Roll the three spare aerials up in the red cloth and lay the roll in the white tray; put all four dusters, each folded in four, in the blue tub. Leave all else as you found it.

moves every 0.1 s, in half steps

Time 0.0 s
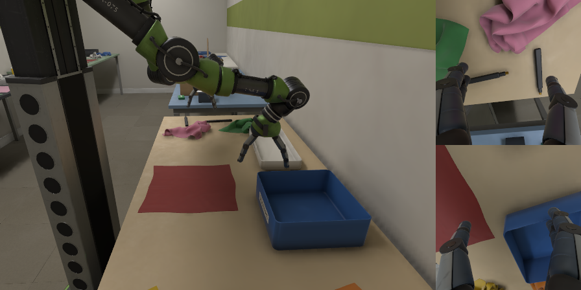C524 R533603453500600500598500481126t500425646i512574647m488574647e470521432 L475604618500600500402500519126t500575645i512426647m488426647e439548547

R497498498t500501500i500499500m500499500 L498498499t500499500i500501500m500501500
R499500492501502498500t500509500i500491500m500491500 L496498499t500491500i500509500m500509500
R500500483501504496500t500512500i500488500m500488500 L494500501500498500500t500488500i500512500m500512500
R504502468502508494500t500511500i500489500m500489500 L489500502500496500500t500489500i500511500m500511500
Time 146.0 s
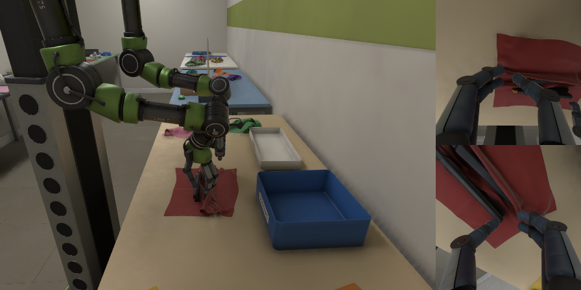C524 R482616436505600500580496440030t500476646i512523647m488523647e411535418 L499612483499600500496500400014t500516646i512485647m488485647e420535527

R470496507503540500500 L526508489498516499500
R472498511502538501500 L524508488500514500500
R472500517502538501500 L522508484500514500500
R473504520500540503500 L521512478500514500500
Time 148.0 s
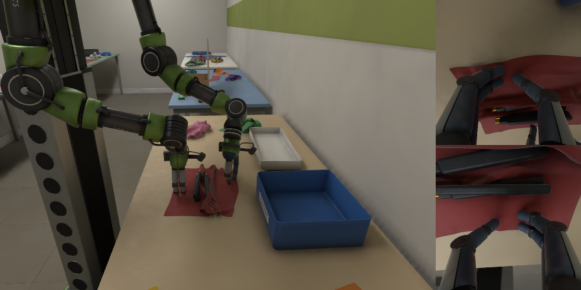C524 R465627450500600500504500400030t500476646i512523647m488523647e389534414 L507627465499600500473500404014t500516646i512485647m488485647e443533516

hold
hold
L499498502
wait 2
R498500499
R497502500 L497502500
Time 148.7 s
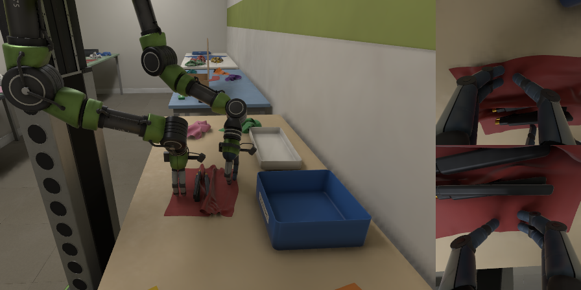C524 R465627450500600500504500400030t500476646i512523647m488523647e390534414 L507627465499600500473500404014t500516646i512485647m488485647e443533516

R497504500 L497504500
R497504500
R500504500 L500504500
R500504500 L500504500
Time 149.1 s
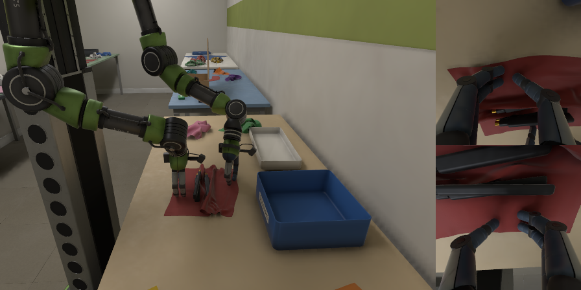C524 R465628450500600500504500400030t500476646i512523647m488523647e390534414 L507628465499600500473500404014t500516646i512485647m488485647e443532516

R499504502 L499506502
R497504500
Lt500501500
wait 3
R493504500 L497504500i500499500
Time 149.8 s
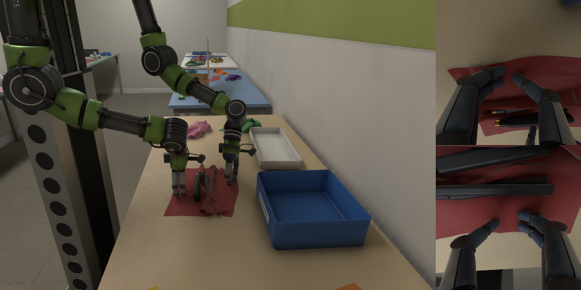C524 R465628450500600500504500400030t500476646i512523647m488523647e390534414 L507628465500600500473500404014t500516645i512486646m488485647e444532516

R488504499 Lm500499500
R483502500 Li500498501
R478504499 L497502500
R473504500t500499500
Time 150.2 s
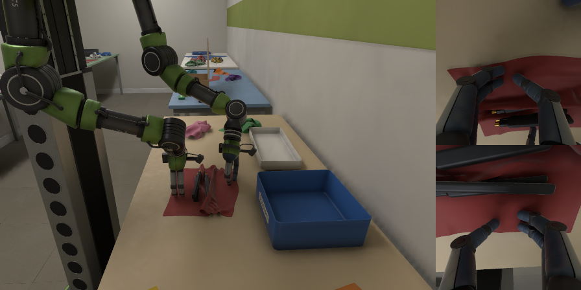C524 R464628450501600500504500400030t500476646i512523647m488523646e389534414 L507628465500600500473500404014t500516645i512485646m488485646e444532516

R468504499
R466504499 L497504500
R466504499 Lt500501501
R464504498
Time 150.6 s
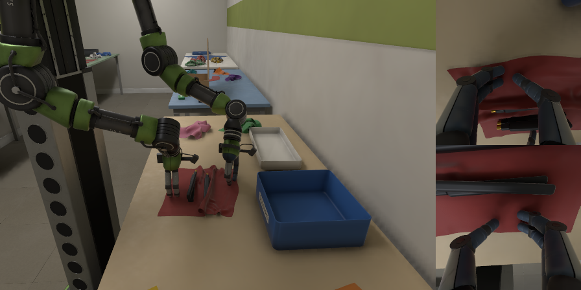C524 R459628449501600500504500400030t500476645i512523647m488523646e385533413 L507628465500600500473500404014t500516645i512485646m488485646e444532516

R464504498 Li500498501
R464504498
R464504498 L499502502t500502500
R466504499
